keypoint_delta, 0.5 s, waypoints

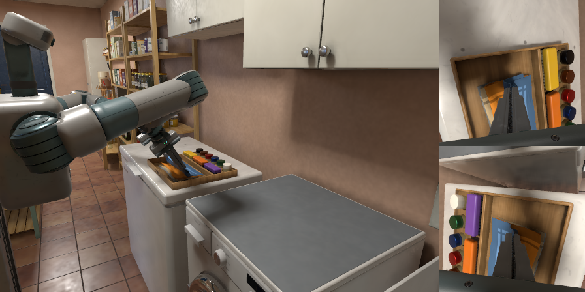R -169 436 1214, 46 85 26, -73 53 -42, 3. L -276 436 1400, 46 85 27, 73 -53 43, 3. Base. Camera 505, 0 27 96, 100 0 0

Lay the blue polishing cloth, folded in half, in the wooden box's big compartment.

R474528485502498501496502497 L474528485503497501496502497 B500500500
